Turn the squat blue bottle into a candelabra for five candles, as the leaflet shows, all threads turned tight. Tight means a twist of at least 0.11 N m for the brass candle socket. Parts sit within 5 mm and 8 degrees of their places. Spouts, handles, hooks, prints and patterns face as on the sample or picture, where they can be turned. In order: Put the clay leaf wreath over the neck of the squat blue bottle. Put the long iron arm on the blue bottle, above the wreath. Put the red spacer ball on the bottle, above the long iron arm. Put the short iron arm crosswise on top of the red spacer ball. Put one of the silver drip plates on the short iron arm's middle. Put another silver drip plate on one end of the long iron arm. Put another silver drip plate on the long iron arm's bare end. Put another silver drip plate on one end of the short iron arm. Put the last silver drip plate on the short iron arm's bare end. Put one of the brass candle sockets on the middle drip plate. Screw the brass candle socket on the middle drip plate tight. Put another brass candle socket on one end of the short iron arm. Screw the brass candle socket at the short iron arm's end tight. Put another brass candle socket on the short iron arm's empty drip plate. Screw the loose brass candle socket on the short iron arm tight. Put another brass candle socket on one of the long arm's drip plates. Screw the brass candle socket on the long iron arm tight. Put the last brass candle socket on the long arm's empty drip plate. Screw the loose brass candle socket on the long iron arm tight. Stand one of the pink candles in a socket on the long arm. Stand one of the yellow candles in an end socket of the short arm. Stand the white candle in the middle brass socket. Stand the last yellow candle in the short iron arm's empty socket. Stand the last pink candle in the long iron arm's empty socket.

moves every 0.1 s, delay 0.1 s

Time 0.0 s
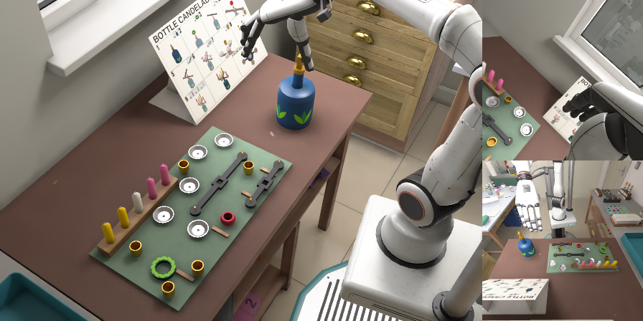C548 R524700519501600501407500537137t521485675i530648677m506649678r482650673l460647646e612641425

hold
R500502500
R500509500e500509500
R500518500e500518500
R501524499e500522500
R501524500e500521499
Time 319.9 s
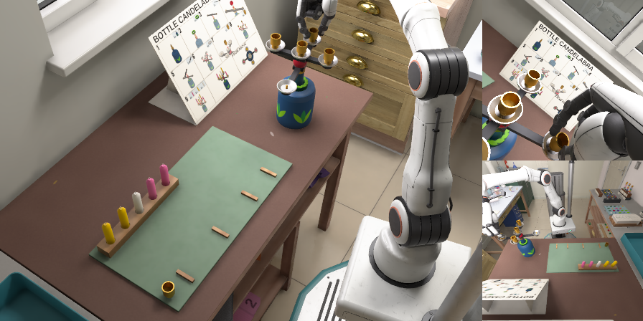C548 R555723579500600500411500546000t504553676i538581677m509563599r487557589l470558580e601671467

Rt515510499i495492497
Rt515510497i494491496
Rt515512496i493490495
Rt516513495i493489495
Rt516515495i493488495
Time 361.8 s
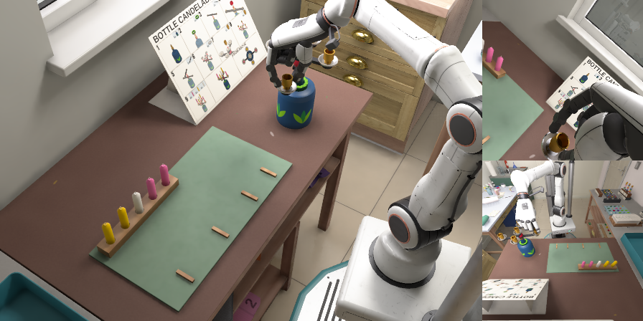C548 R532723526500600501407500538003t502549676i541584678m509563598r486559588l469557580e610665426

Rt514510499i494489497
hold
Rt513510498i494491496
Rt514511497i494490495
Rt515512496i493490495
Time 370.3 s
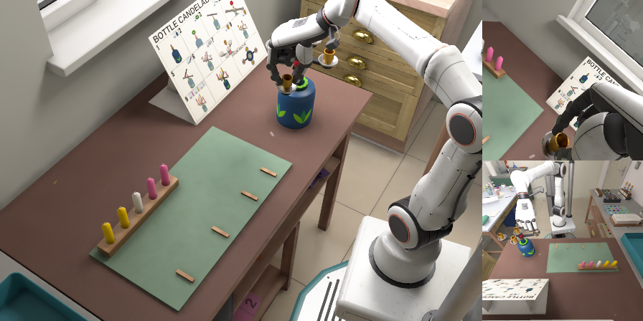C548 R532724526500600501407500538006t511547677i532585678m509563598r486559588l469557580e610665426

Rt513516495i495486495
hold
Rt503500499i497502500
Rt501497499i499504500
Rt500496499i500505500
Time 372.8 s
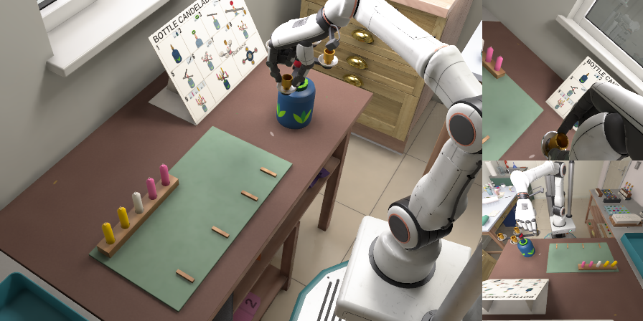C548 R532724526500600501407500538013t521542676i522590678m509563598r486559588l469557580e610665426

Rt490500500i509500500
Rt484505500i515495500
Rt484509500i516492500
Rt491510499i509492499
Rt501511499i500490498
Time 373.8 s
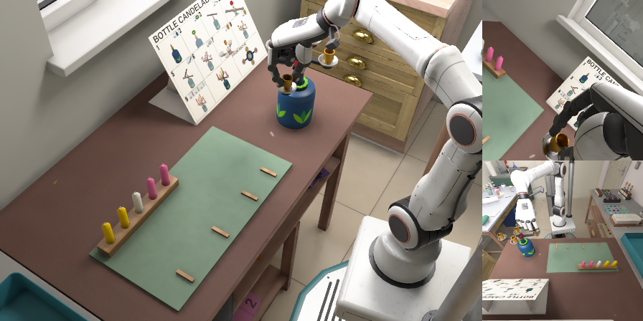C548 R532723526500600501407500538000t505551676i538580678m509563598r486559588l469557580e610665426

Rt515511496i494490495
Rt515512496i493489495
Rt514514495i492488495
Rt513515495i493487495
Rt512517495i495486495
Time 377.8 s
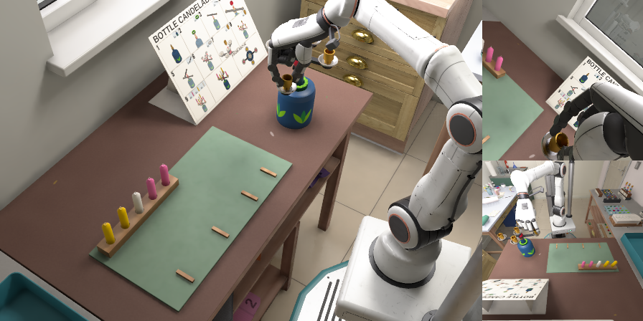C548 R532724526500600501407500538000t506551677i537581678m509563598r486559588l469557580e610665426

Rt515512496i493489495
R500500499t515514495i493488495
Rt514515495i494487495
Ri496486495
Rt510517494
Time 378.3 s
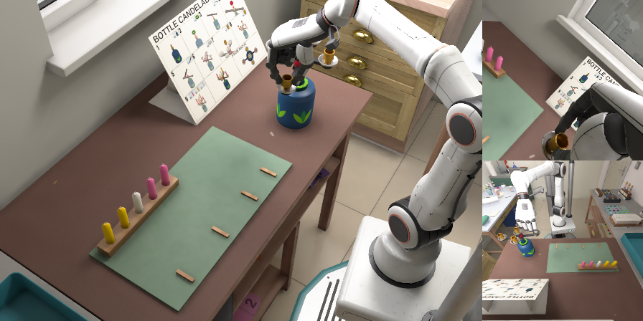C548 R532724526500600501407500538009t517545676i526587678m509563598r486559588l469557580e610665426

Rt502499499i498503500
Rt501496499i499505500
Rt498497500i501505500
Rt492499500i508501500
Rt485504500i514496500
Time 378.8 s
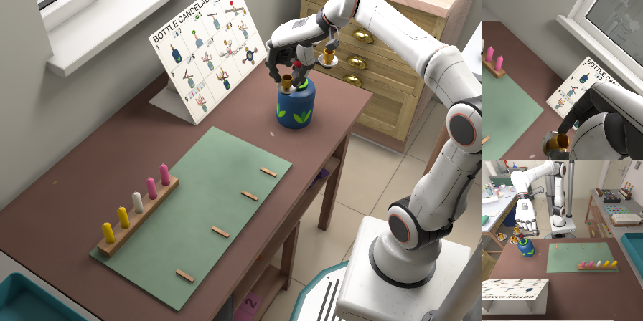C548 R532724526500600500407500538015t521541675i522591678m509563598r486559588l469557580e610665426

Rt483508500i516492500
Rt489509500i511491500
Rt499511500i502490499
Rt509513499i495487497
Rt512515498i492485495
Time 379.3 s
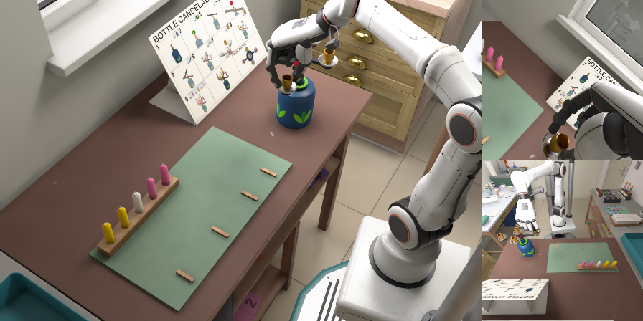C548 R532724526500600501407500538001t502550676i541582678m509563598r486559588l469557580e610665426

Rt513510499i494490497
Rt513509498i494491496
Rt514510498i494491496
Rt514511497i493490495
Rt515512496i493489495
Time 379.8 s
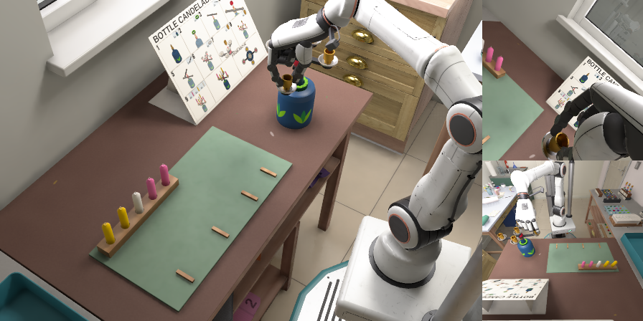C548 R532724526500600501407500538002t507549677i535582678m509563598r486559588l469557580e610665426

Rt515513495i493488495
Rt514515495i494487495
Rt513516495i496486495
Ri498485495
Rt503500499i498501500
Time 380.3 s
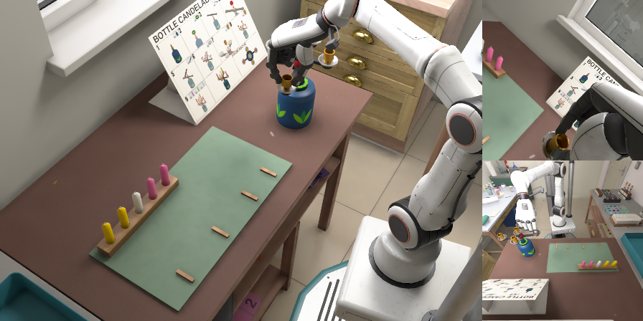C548 R532724526500600501407500537010t519544677i524588678m509563598r486559588l469557580e610665426

Rt500497499i499504500
Rt499497499i500505500
Rt494498500i505503500
Rt488502500i512499500
Rt483507500i516493500
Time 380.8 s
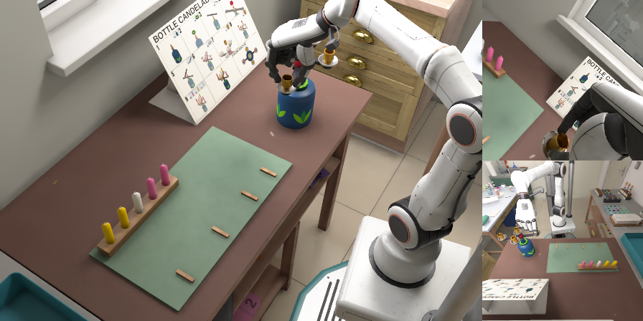C548 R532724526500600501407500538016t520541676i524593678m509563598r486559588l469557580e610665426

Rt485509500i513491500
Rt494510500i505491499
Rt505512499i497488497
Rt512515498i493485496
Rt514510499i494489497
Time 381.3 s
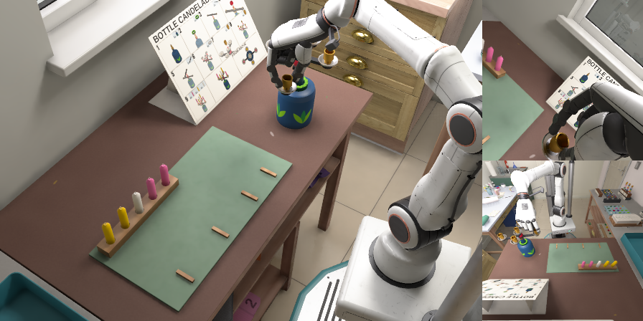C548 R532724526500600501407500538000t503551676i539581677m509563598r486559588l469557580e610665426

Ri494490497
Rt514510498i494491496
Rt514511497i494490495
Rt515512496i493490495
Rt515513495i493489494
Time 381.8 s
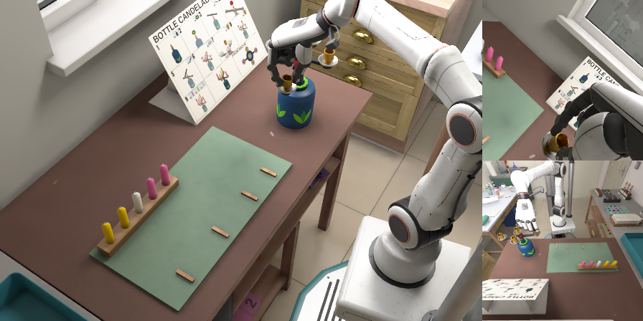C548 R532724526500600500407500537003t508548677i535583678m509563598r486559588l469557580e610665426

Rt515514495i493488495
Rt514516495i494486495
Rt513517495
Rt506500499i496501500
Rt505498499i499504500
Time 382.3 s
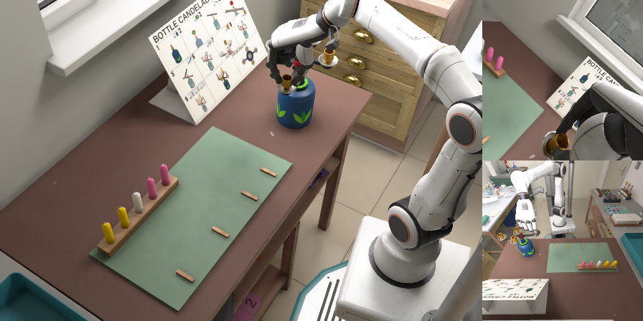C548 R532724526500600501407500537010t517544676i523587678m509563598r486559588l469557580e610665426

Rt504496500i499505500
Rt499498500i503504500
Rt490500500i509500500
Rt484505500i515495500
Rt483509500i515492500
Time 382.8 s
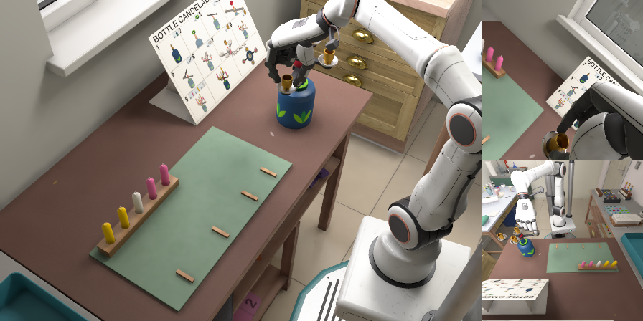C548 R532724526500600501407500537016t518540676i526593678m509563598r486559588l469557580e610665426

Rt491510500i509491500
Rt501511499i500490498
Rt510514498i494486496
Rt512515497i492486495
Rt513509499i494490497
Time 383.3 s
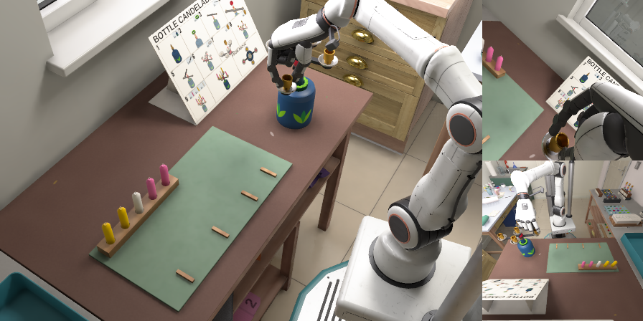C548 R532724526500600501407500538000t504552676i539580677m509563598r486559588l469557580e610665426

Rt514509499
Rt515509498i495491496
Rt516510497i494491495
Rt517511496i492491495
Rt518511496i492490495
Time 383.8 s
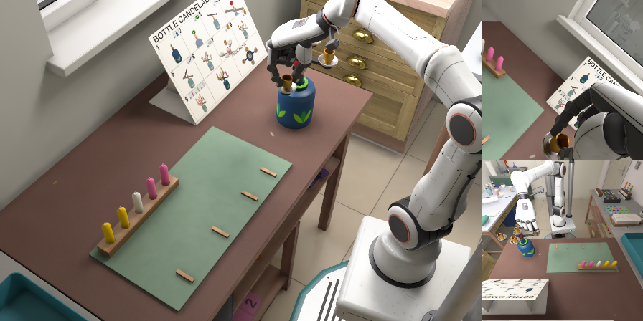C548 R532724526500600500407500537001t505550675i535582677m509563598r486559588l469557580e610665426

Rt519513496i493489495
Rt519514496i495488496
hold
Rt513512497i499489497
Rt511503499i499499499
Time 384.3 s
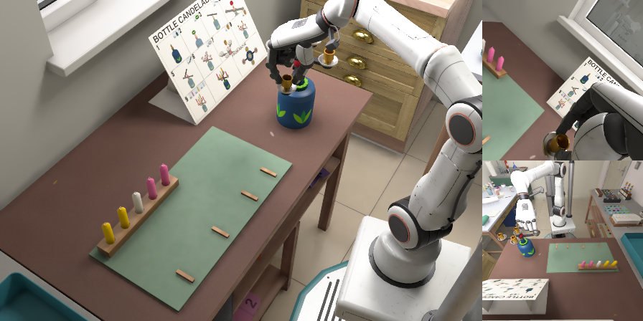C548 R532724526500600500407500537008t511545675i524587677m509563598r486559588l469557580e610665426

Rt510495501i498506500
hold
hold
hold
hold
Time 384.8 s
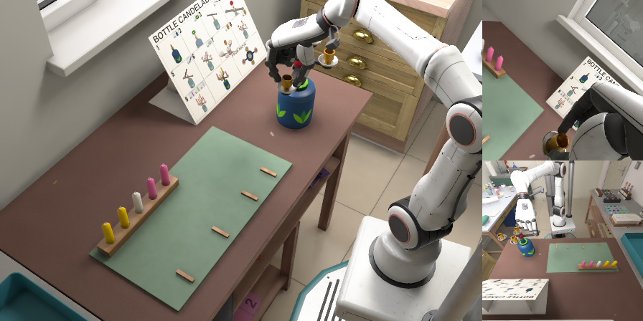C548 R532724526500600501407500537016t521541676i522593678m509563598r486559588l469557580e610665426

hold
Rm500500503r500499501l500500501
Rr500498505l500500502
Rm499500503r500498505l500500502
R500498500t500496500i499503500m499500503r500500503l500500502
R500492500m499500503r500500501l501499502
R498485498m500500503
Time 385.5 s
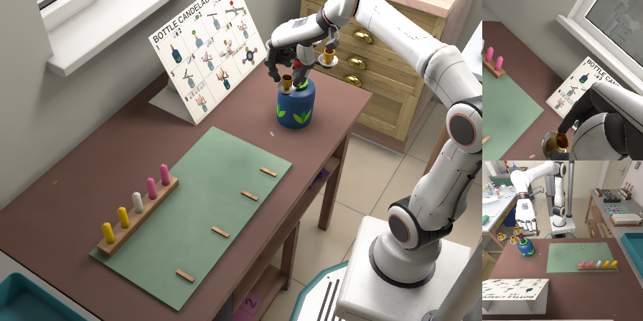C548 R532723526500600500407500538019t521538676i522595678m509562603r486557593l469557582e610665426

R493481495
R483483490500499500500i500501500m500500502l501499501
R470492483t501505499i501495499m500499500r500500499l501499500
R460502477499499500500t500500501i500500501m500500501r499500500l500499501
R456508475500498500500t500502500i500498500
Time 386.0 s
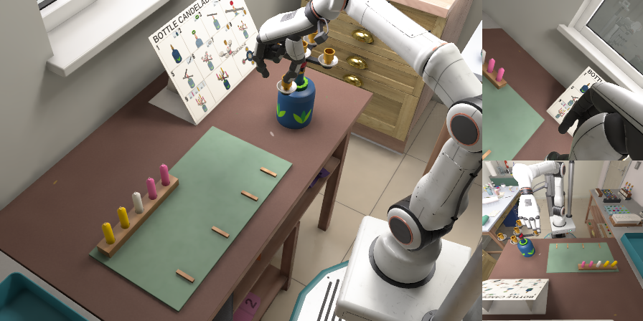C548 R522716521500600500407500537018t521539676i522594677m509562605r486557593l470556584e610665427

R456511476t501512498i501489498m500500497r500500497l500500498
R456512475500499501500t500501500i499498500m499500500r501500500l501500500
R457513475t500506499i500493499m500500498r500500498l501500499
R458514476500498501500t500494501i499505501m500500502r500500502l500500502
R458515476t500496501l500500501
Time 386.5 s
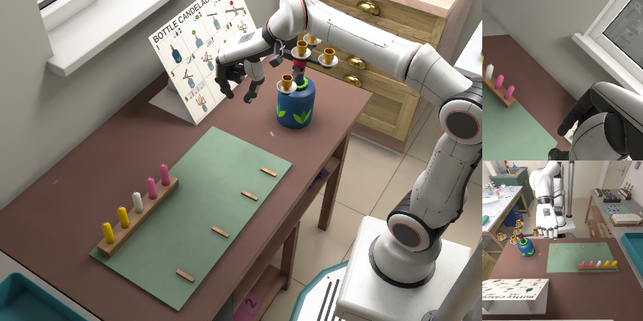C548 R497723507501600500406501534010t522544675i522589677m509562603r486557592l470555583e608665432

R458517476500499502500i499505501
R458517476500499502500
R459518477t500499500
R460519477499499502500
R459521477499498502500
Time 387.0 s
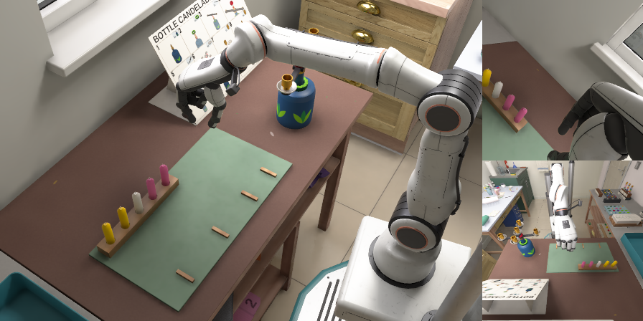C548 R474732495501600500405501532017t521539676i522594678m509562605r486557594l470555585e598665439

R460522478
R463524479500499501500m499500500
R467525481i500501500
R474524485500499502500
R483520490
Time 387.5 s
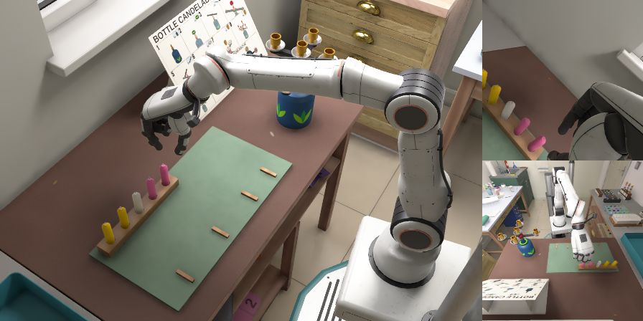C548 R454745483502600500405502530018t521539676i522594678m508562605r486557594l470555585e583668443

R492516495
R497511499i501500500
Rm499500500
R501500500
hold
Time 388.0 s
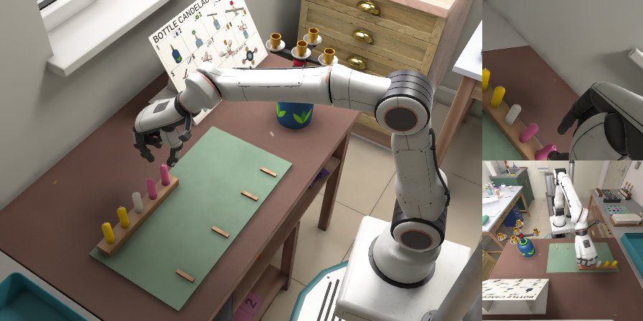C548 R450751481500600500404500529018t521539676i523594678m508562606r486557594l470555585e579669443

R501499500500499500500m499500500
hold
Rm499500500
R502501501i501501500
R502508502
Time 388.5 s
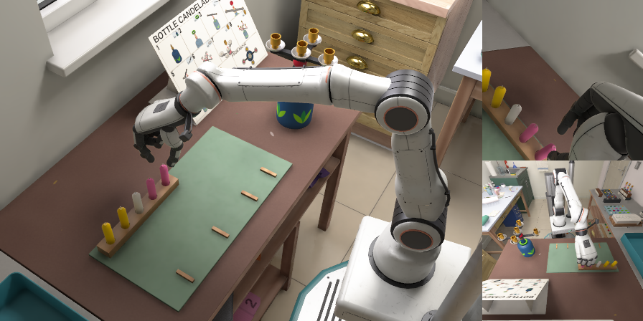C548 R450752481500600500404500529018t521539676i524593678m507562606r486557594l470555585e579669443

R503515502i501501500
R503521501500501500500m499500500
R502522501
R502520500
R502515500
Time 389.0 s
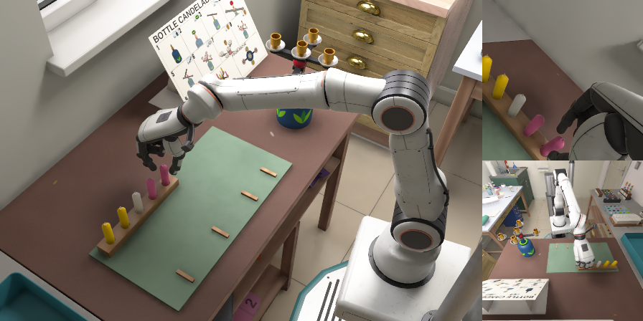C548 R450762482500600500404500529018t521539676i525594678m506562606r486557594l470555585e577670444

R501510500
R501505500m499500500
hold
R501499500
Ri501500500m499500500
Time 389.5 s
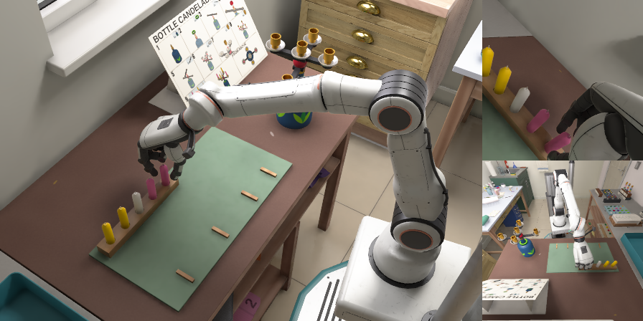C548 R450766482500600500404500529018t521539676i526594678m505562606r486557594l470555585e576670444

Rt500504500i501498500
Rm499500500
Rt500504500i500498500m499500500
Rt500504500i500498500m499500500
Rm498500500
Rt500503500i501498500
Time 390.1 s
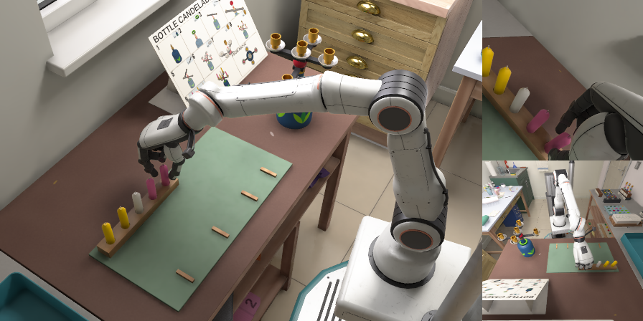C548 R450766482500600500404500529012t522544676i527592678m504562606r486557594l470555585e576670444

Rt500503500i501498500
Rt500504500m499500500
Rm498500500
Rt500498500i501498500
hold
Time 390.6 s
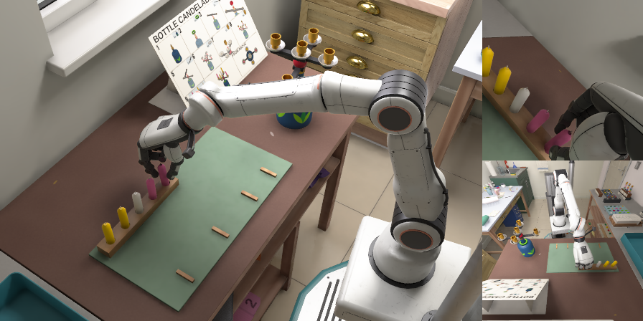C548 R450766482500600500404500529006t522549676i529589678m502562605r486557594l470555585e576670444

Ri499498500m501500500
Ri497496500m502500500
Ri496496499m503500500
Ri497495499
Ri498496500m502500500
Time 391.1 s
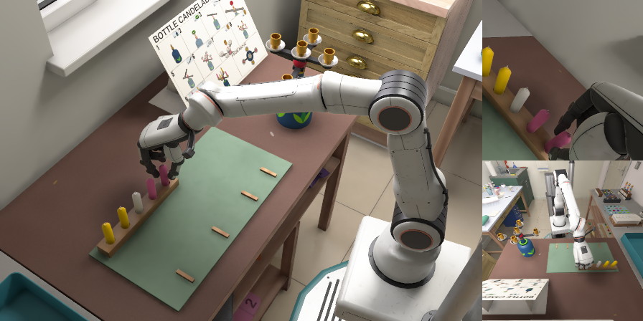C548 R450766482500600500404500529007t522545677i528586679m504561605r486557594l470555585e576670444

Rt500503499i498499499r500500499
Rt500508498i498496498m502501497r500501496l500501497
Ri499496498m502500495r500500496l501501496
Ri499495498r500500496
Ri500494498m501500496r500500496l501501496
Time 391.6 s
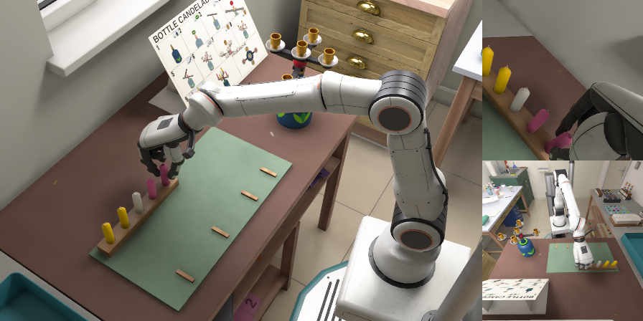C548 R450766482500600500404500529005t521547676i524585678m507562602r486557591l470556582e576670444

Rm501500496r500500496
Rm500500496r500501496l501501497
Rt501507498i500493498m501500496r500501496l500501497
Rt500507498m501500496r499501496l500501497
R502498500m500500496r499501496l500501497
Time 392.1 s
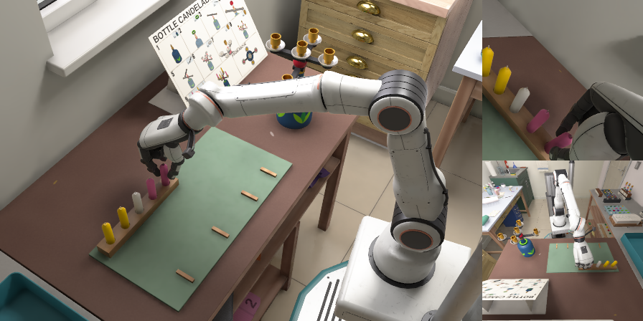C548 R450766482500600500404500529005t521547676i524584677m509562596r486558585l470558577e576670444

Rt500507498i501492498m500500496r499501497l500501497
Rt500508498m500501496r500502498
Rr500502498
Rm500502498
Ri501491497r499502499
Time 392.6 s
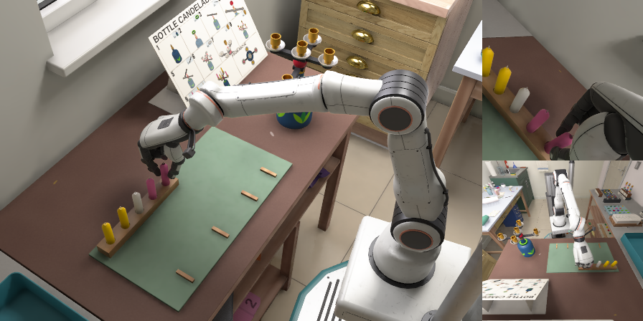C548 R450765482500600500404500529005t520547676i523584678m509563590r486560580l469559573e576670444

R501494500t500509498
R501487500i501490497
R502477501t500510497
R503469502
R508462507500502500500t501511497i501490497
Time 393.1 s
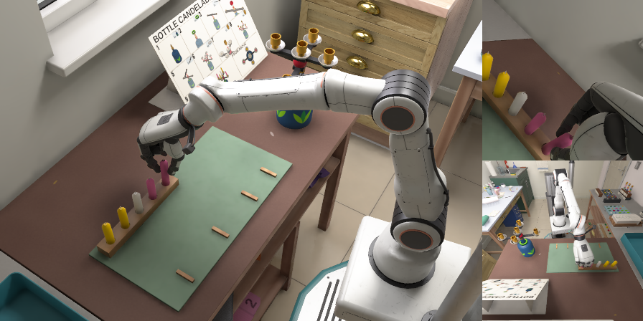C548 R451760482500600500404500529006t519547676i523584678m509564589r485561580l469559572e578669444

R514456513500503500500i501489496
R520456519500504500500
R524459523500504500500
R528463527500504499500
R530465528500503499500
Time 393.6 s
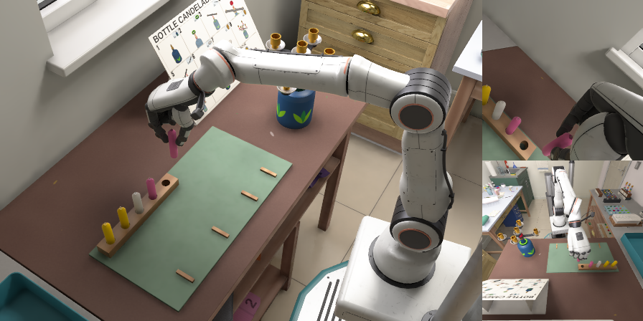C548 R459739490499600500406499535006t518547676i522584677m509564589r485561580l469559572e587667442

R531468529500503499500
R532470530500504499500
R532471531500504499500
R534472532500504499500
R534473532500504499500
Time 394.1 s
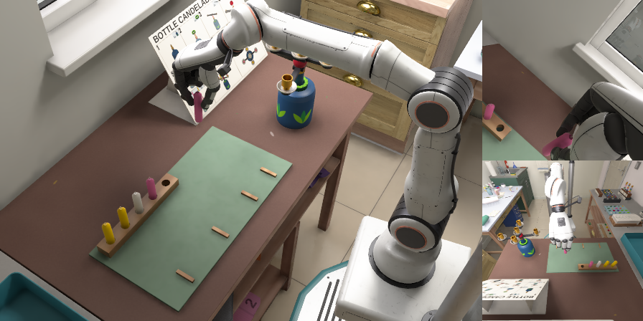C548 R475721505499600500409499541006t518547676i522584677m509564589r485561580l469559572e595665441

R534474533500504499500t500511497i502489497
R535476534500504499500
R535478533500504499500
R535478534501504499500
R536478534501503499500
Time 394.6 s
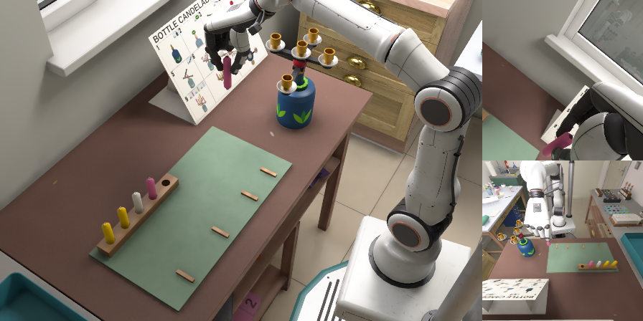C548 R494708523499600499412500548005t517547676i523584678m509564589r485561580l469559572e598665441

R536480535500503499500
R536481535500504499500
R536483535500504499500
R537484535500504499500
R537486535500504499500
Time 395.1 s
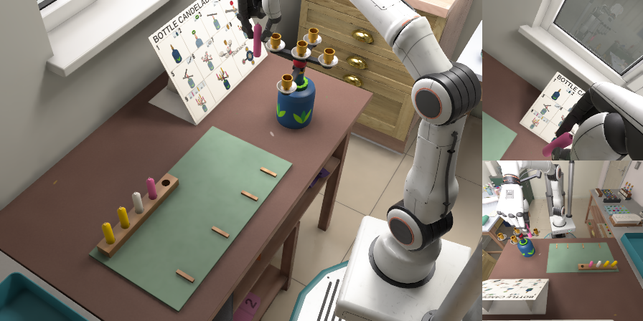C548 R514697541499600500416500554005t517548676i523584678m509564589r485561580l469559572e598666446

R536487534501504499500
R536488535501504499500
R537490535500504500500
R538494535500504500500
R537497535500504499500
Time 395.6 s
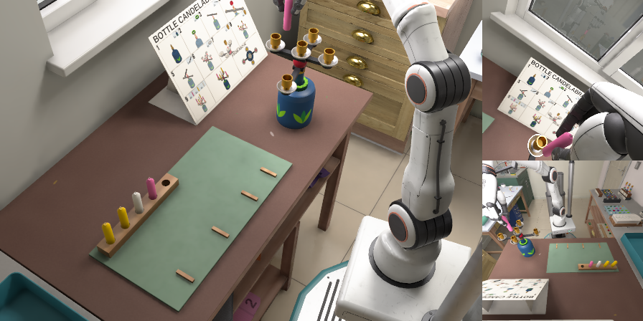C548 R534690561499600500420500560005t517548676i523584678m509564589r485561580l469559572e597668457

R536504534500504499500
R533511532500503499500
R525516523501503499500
R517521515501503499500
R507518506501502500500
